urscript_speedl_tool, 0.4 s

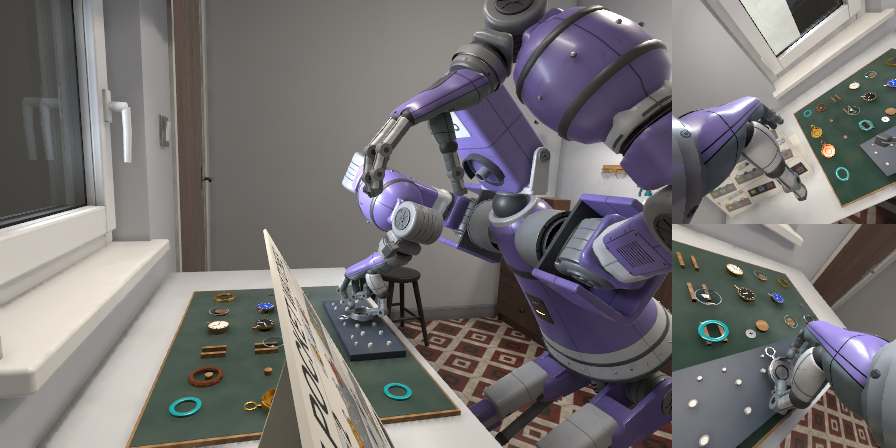R 60 296 745, 0 100 0, -75 0 66, 24, tips 17 20 107, 17 73 108, 6 45 63, -10 42 56. L 100 24 483, 0 100 0, 98 0 21, 96, tips 15 12 123, 21 -106 124, 4 -106 125, -13 -107 122. Base. Camera 1114, 0 15 99, 100 -3 0

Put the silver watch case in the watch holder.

speedl(in_tool([-0.001, 0.000, 0.007, 0.00, 0.00, 0.02]), a=5) # right
rq_move(232) # right
set_thumb([0.000, 0.000, 0.000]) # right
set_index([0.000, 0.000, 0.000]) # right
set_middle([0.000, 0.000, 0.000]) # right
set_ring([0.000, 0.000, 0.000]) # right
speedl(in_tool([0.000, 0.000, 0.000, 0.00, 0.00, 0.00]), a=5) # left
rq_move(0) # left
set_thumb([0.000, 0.000, 0.000]) # left
set_index([0.000, 0.000, 0.000]) # left
set_middle([0.000, 0.000, 0.000]) # left
set_ring([0.000, 0.000, 0.000]) # left
set_base([0.000, 0.000, 0.000])
